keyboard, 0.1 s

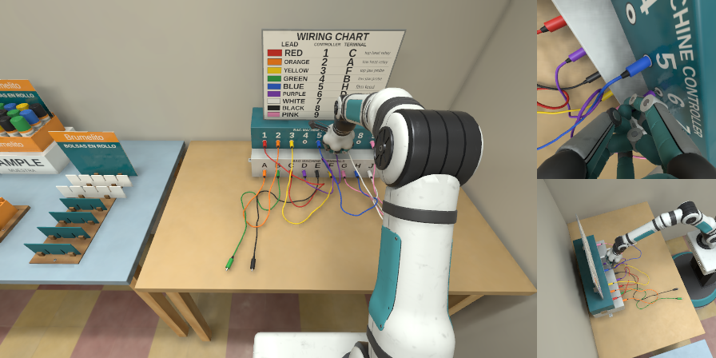R 242 586 727, 6 93 37, 98 -11 14, 15, tips 0 25 105, 8 -4 145, 6 9 147, 4 -10 125, 23 10 79. Base. Head 0 45. Camera 1557, 0 71 71, 100 0 0

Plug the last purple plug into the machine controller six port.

> w1 q1 z4 thumb 0 0 -1 index -10 -7 -1 middle -1 7 5
